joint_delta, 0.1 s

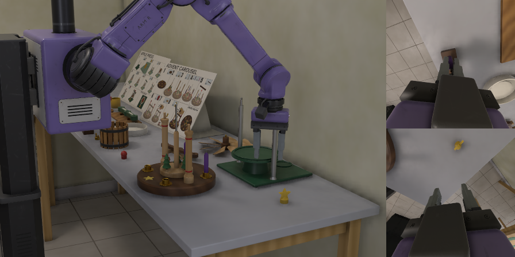R joints 145 17 -7 101 -1 -49 -44, 499 -360 172, 0 0 -100, 79 -62 0, 52. L joints 101 104 60 65 -68 -73 44, 274 790 70, 8 15 -98, 88 -48 0, 12. Torso joints 756. Base. Camera -245 -1464 591, 41 87 -26, 90 -43 0

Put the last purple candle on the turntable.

L500512526514491474513488 B500500500
